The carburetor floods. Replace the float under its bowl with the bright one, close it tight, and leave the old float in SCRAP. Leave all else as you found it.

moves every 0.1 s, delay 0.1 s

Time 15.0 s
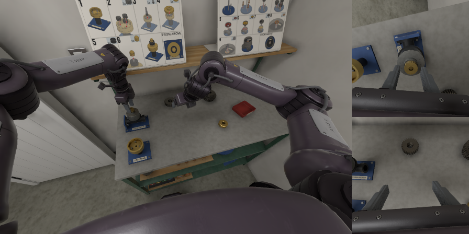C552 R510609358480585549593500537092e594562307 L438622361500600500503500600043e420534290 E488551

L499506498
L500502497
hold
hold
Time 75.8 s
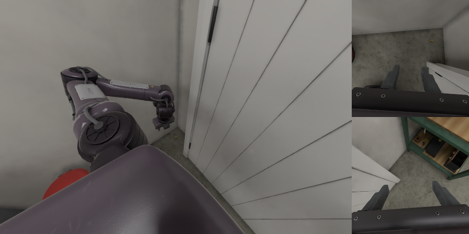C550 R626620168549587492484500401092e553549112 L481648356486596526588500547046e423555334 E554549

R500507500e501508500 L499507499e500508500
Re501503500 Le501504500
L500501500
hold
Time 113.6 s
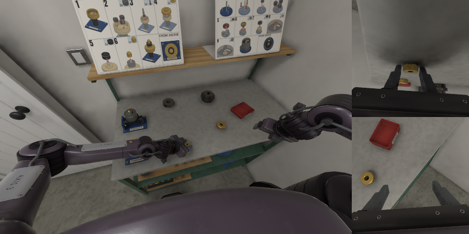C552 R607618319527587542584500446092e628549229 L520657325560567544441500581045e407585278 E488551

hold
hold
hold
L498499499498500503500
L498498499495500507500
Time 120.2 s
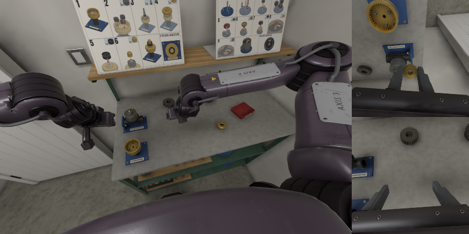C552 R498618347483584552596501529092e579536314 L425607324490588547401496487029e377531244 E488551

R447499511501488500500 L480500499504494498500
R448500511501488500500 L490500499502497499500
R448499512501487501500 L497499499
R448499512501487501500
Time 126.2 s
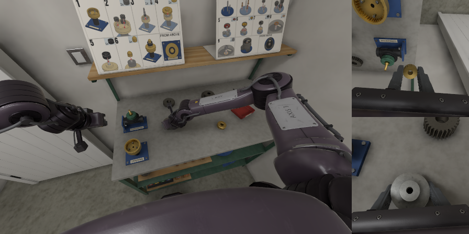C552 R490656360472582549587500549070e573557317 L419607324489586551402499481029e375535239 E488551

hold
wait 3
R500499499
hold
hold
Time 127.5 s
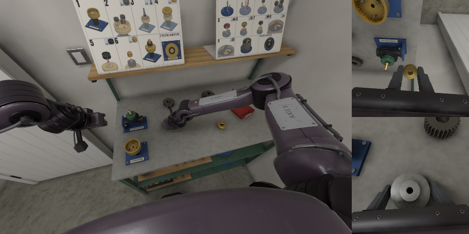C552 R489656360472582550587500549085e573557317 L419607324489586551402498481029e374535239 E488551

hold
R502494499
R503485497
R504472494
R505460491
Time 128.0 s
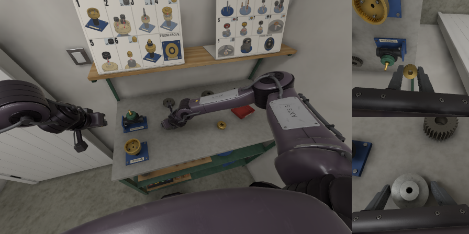C552 R489653360472582550587500549085e574555317 L419607324489586551402499481029e374535239 E488551

R499454491500499500494
R488455493500498500500
R474461497500496500500
R462470501501494500500e471486506
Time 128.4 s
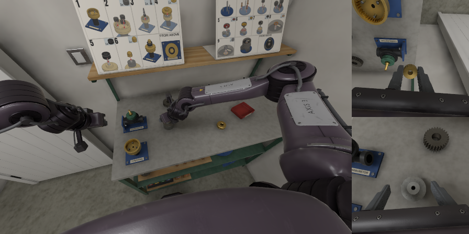C552 R488635357471582549586500550085e577547316 L419607324489585551402498481029e374535239 E488551

R455476503501493500500e464488506
R454479503500493500500
R454482503500493500500
R453485503501493501500
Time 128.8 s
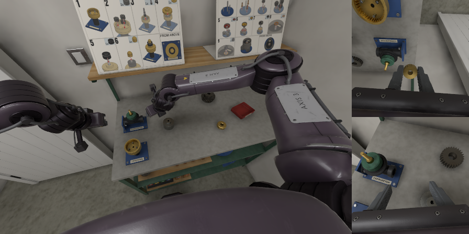C552 R470624358466582547581500559079e564542318 L419607324489586551402498481029e375535239 E488551

R452490503501493501500
R451494503500493501500
R454499503500493501500
R459503503501493501500
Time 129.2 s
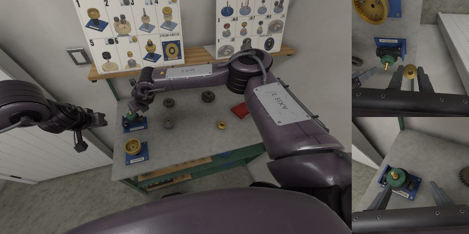C552 R448619360461582543574500567079e546542318 L419607324489585551402498481029e375535239 E488551

R471512502
R487522500501498500500
R498527499
R502525500
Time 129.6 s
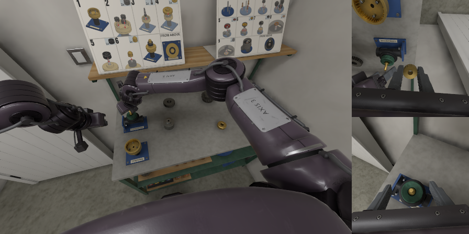C552 R435627361458581541569499572079e534549316 L420607324489586551402499481029e375535239 E488551

R502522499
R502517499
R501511499
hold
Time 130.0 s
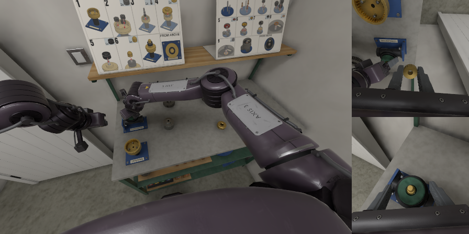C552 R434635361458581541569500572079e532553315 L419607324489586551402498481029e375535239 E488551

hold
R502499499
hold
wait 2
R502499499
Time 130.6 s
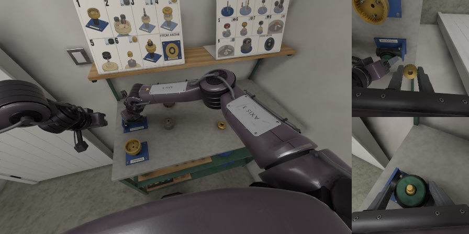C552 R435637361458581541569500572079e532553315 L419607324489586551402499481029e375535239 E488551

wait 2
R502498499
hold
R502499499500500501471
hold
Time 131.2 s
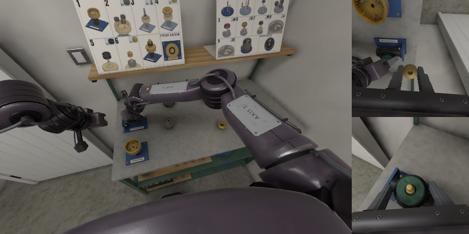C552 R435636361458581541569500572079e533553315 L419607324489586551402499481029e375535239 E488551

R501499499500500500500
hold
hold
hold
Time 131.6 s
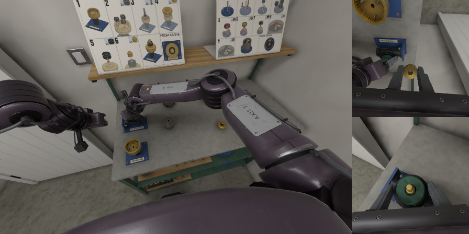C552 R435637361458581541569500572065e533553315 L419607324489586551402499481029e375535239 E488551

hold
hold
R502497499
R502489499e498492500
R502479499
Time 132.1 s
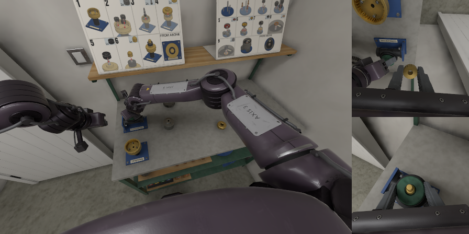C552 R435636361458581541569500572056e533553315 L419607324489586551402499481029e375535239 E488551

R502471499
R502468499
R504467499
R510470499500501500500
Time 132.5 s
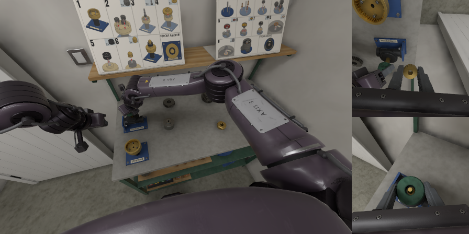C552 R435626361458581541569500572056e534547316 L419608324489586551402499481029e375535239 E488551

R526482501500504500500
R543495503500506500500
R552502504500506500500
R554504504500507500500
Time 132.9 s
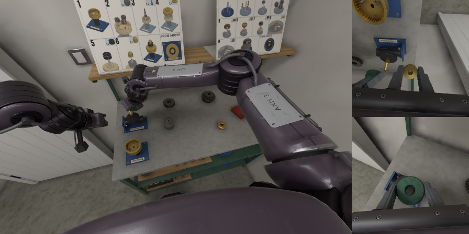C552 R448618362460581544574500568056e550542318 L420608324489586551402499481029e375535239 E488551

R554505504500507500500
R554506503500507500500e540498498
R553506503500507500500
R554505503499507500500
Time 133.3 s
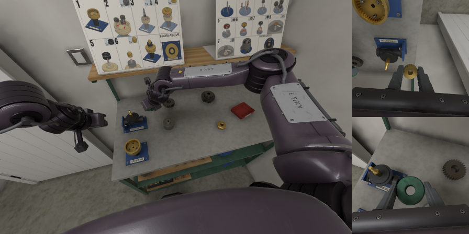C552 R468620364464581547580500560056e564541318 L419608324489586551402499481029e374535239 E488551

R554505504499507500500
R554505504500507500500 L502499499
R554506504500507500500
R554506503500507499500e535500484
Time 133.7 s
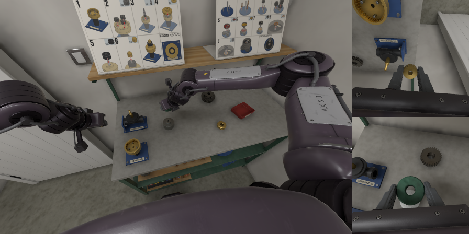C552 R492623366469581550586500552056e582542314 L419607324489585551402499481029e374535239 E488551

R554505503500507499500
R554505503500507500500
R554505503500507500500
R554505504500507500500
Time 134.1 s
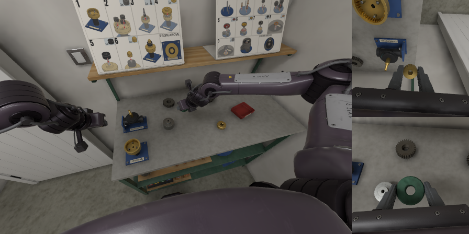C552 R515625368475581553591500542056e599543305 L419607324489586551402499481029e374535239 E488551

R553505504500507500500
R553506503500508500500e525505475
R553506503500508500500e523505473
R553505503501507500500e521506475
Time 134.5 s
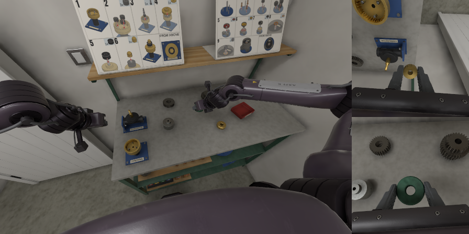C552 R538628369481581555595500532056e612546293 L419607324489585551402498481029e374535239 E488551

R553505503500507499500
R553505503500507499500
R553505503500507500500
R553505503500507500500
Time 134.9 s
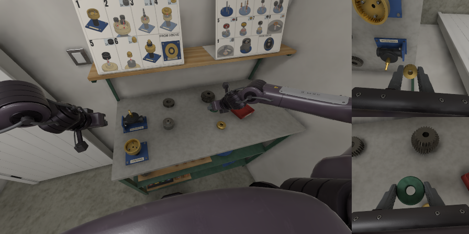C552 R562631371488581557598500521056e621549281 L419607324489585551402498481029e374535239 E488551

R554505503500507500500
R553505503501507500500
R552505503501507500500
R552505502500507499500
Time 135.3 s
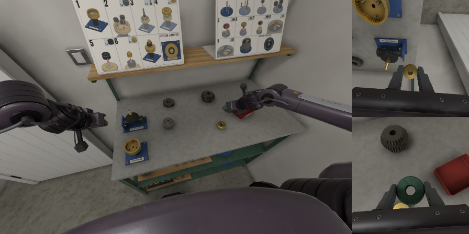C552 R585633373493581558599500511056e626552270 L419607324489586551402498481029e374535239 E488551

R550504502500507499500
R545504502500506500500
R534503501500505500500
R522501501
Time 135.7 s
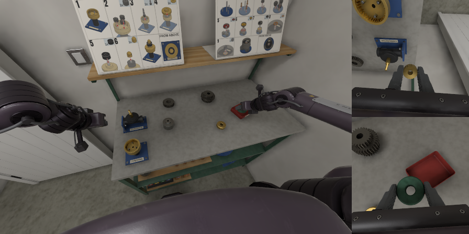C552 R607636374499581559600500501056e627553265 L419607324489585551402498481029e374535240 E488551

R510499500
R502499499500501500500
hold
hold
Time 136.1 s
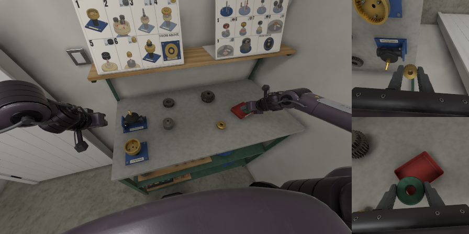C552 R614637375501581559600500498056e627553265 L419607324488586551402498481029e374535239 E488551

hold
hold
R498498498
R497498498
hold
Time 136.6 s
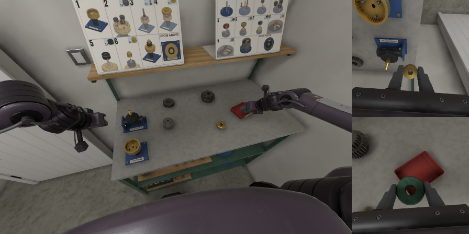C552 R613637375501581558600500498056e627553265 L419607324488586551402498481029e374535239 E488551

hold
R503503507
R507508516
R512515526
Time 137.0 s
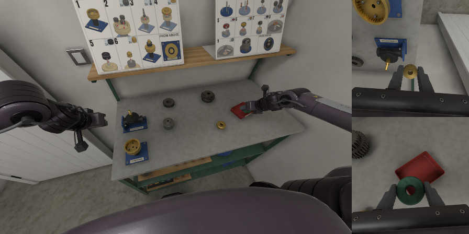C552 R614637376501581559600500498056e627553266 L419607324489585551402498481029e374535240 E488551

R515520532
R512524526
R508525516
R504523505
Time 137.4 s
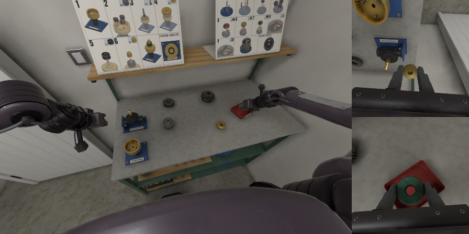C552 R619646388501581558600500498056e621554280 L419607324489586550402498481029e374535239 E488551

R501519499
R499514498e493504509
R499510498e494503509
Re496501506
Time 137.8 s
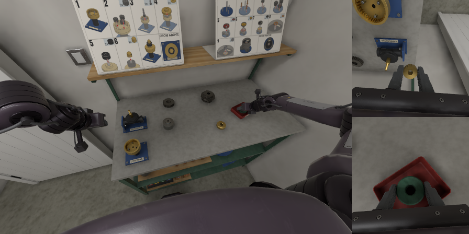C552 R620656390501581558600500498056e618557285 L419607324489585551402498481029e374535239 E488551

hold
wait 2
R500499499500500500510
R500499499500500500509
hold
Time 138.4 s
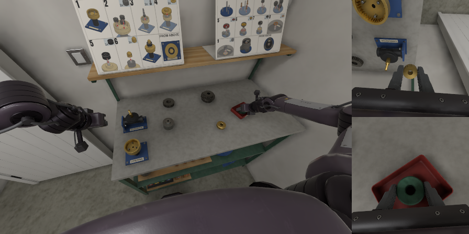C552 R620657390501581558600500498056e617557286 L419607324489586551402498481029e374535239 E488551

hold
R499494497
R499485494
R498472490
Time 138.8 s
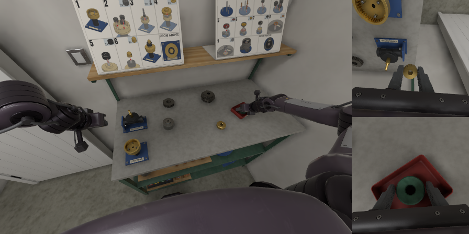C552 R620656389501581558600500498065e617557286 L419607324489586551402498481029e374535239 E488551

R497461486
R488464481500501500514
R474480475500502500500
R464495473499504500500
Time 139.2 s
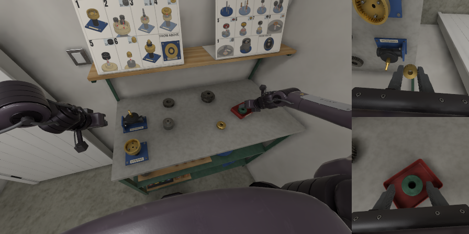C552 R616642383502581559600500497065e624553273 L419607324488585551402498481029e374535239 E488551

R461504473499504500500
R460508473499504500500
R460509472499504500500
R460508472499504500500
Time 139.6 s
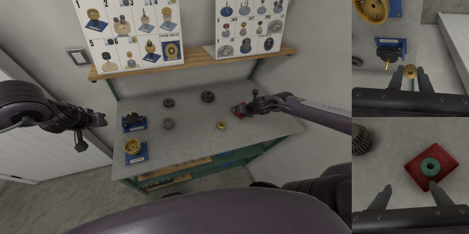C552 R602643373505582557600500491079e626553270 L419607324489586551402498481029e374535240 E488551

R460508472499504501500
R461508473499503501500
R464507475499503500500
R470506480499503500500e493499518
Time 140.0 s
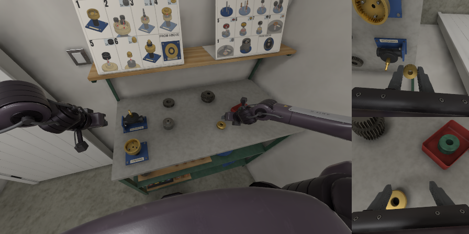C552 R582648360508583556599500485079e625554273 L419607324489585551402498481029e374535240 E488551

R479504486500502500500e493498515
R489501492
R496500496
R499500498
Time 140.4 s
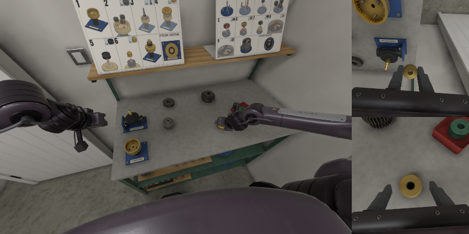C552 R575649355510583555598500482079e623553276 L419607324489586551402498481029e374535239 E488551

hold
hold
hold
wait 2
R501499499
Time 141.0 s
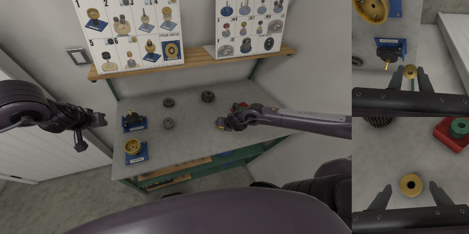C552 R575649355510583555598500483079e623553277 L419607324489586551402498481029e374535239 E488551

hold
hold
hold
R500504503
R501509506
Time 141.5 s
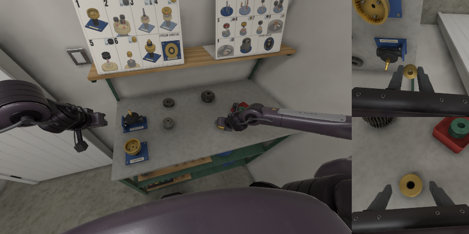C552 R575649355510583555598500483079e623553276 L419607324489586551402498481029e374535240 E488551

R501513506
R501514506
R501512504
R501509500
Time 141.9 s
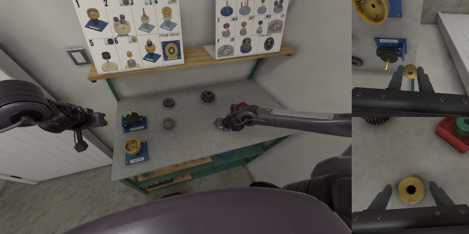C552 R576656358510583555598500483079e621555281 L419607324489586551402498481029e374535239 E488551

R500505499
hold
hold
hold
R500499499500500500471
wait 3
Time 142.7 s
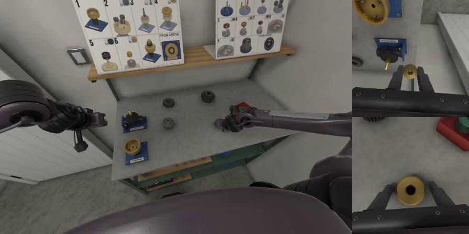C552 R576658358510583555598500483079e620555282 L419607324489586551402498481029e374535239 E488551

hold
hold
hold
hold
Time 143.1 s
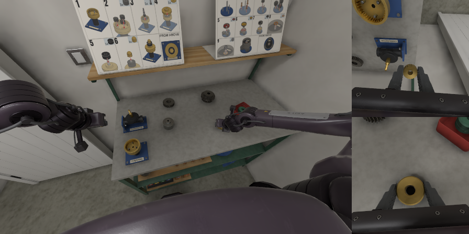C552 R576658358510583555598500483056e620555282 L419607324489586551402498481029e374535239 E488551

R500493499
R500483499
R497470499
R490459499
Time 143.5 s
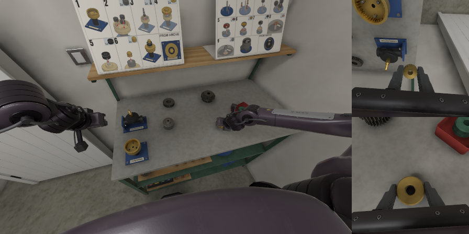C552 R575653358510583555598500483056e621554280 L419607324489586551402498481029e374535239 E488551

R479460499500497500500
R464470500500493500500e491490518
R452481501500490500500
R448487501500489499500
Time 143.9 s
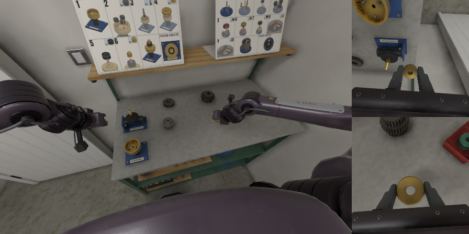C552 R564638359505583556599500490056e621551281 L419607325488585551402498481029e374535240 E488551

R448490500500489500500
R448490500500490500500
R448489500500490500500
R448489500500489500500e469493529
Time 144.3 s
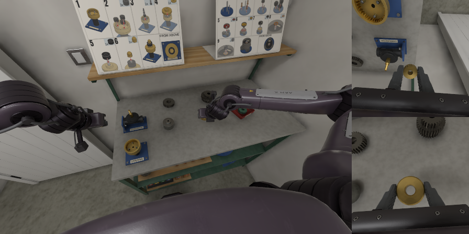C552 R541634359497583556600500506056e611549294 L419607324489586551402498481029e374535239 E488551

R449489500500489501500e468492528
R449489501500490501500
R449489500500490500500
R449489500500490500500
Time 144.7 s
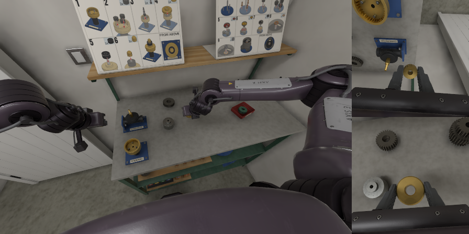C552 R515628360487583554597500523056e594545308 L419607324489586551402498481029e374535239 E488551

R448490499500490500500
R449490499500489500500e463496516
R449489500500489501500e464495513
R450489500500490501500e463496511
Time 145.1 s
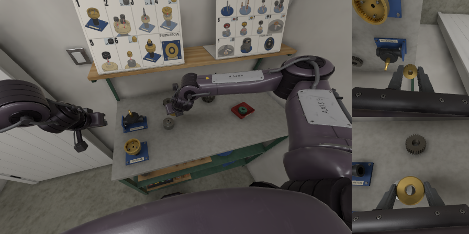C552 R495625360480583552593500537056e582544314 L419607324489585551402498481029e374535239 E488551

R450490500501490501500e462497509
R449490500501489500500
R449491499500489500500
R450492499500489501500
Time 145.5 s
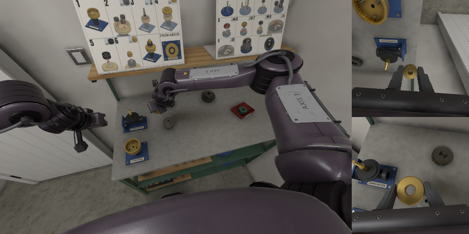C552 R470621361471583547585500553056e561542318 L419607324489586551402498481029e374535239 E488551

R450493500500490501500
R450494500500490500500
R451496499501490500500
R454497499501491501500
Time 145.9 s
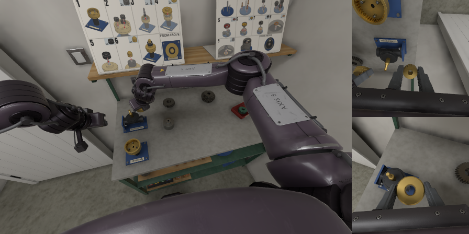C552 R447619361464583542576500565056e544543318 L419607324489586551402498481029e375535239 E488551

R462498499500492501500
R475498499500494501500
R487498499
hold
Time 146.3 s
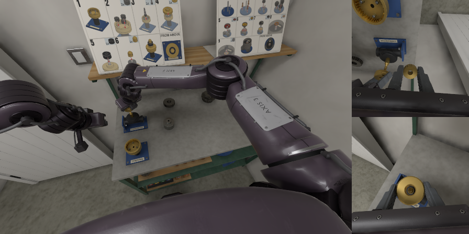C552 R435619361460583539570500572056e535544316 L420607324489586551402499481029e375535239 E488551

hold
R502499499
hold
hold
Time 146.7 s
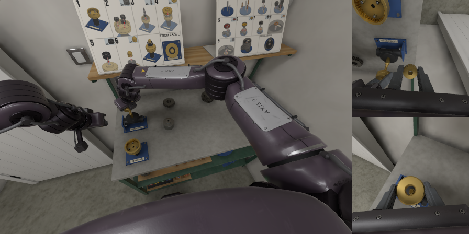C552 R434619361459583539570501572056e533545315 L420607324489585551402498481029e375535239 E488551

hold
R503499499
hold
hold
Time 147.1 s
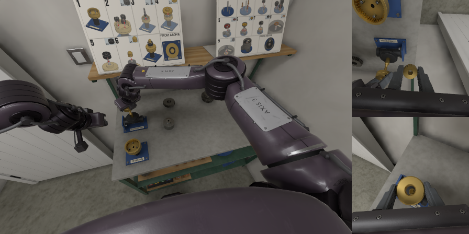C552 R435619361459583539570500572056e534545315 L420607324489586551402499481029e375535239 E488551

hold
hold
R502505498
R502511498
R502516499
